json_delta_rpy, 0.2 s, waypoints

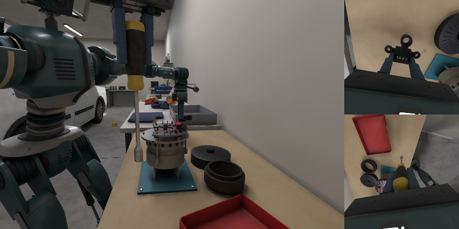R 470 -261 365, -1 2 -100, -70 -72 -1, 29. L 431 321 156, 0 0 -100, 35 -94 0, 41. Base. Camera 595 -518 327, -24 95 -19, 97 24 0

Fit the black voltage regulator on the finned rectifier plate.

{"right": {"position": {"x": -0.2, "y": -0.1, "z": 0.4}, "grip": 0.00}, "left": {"position": {"x": -6.6, "y": -56.2, "z": 22.9}, "rotation": {"roll": -0.2, "pitch": 0.2, "yaw": 0.0}, "grip": 0.29}}
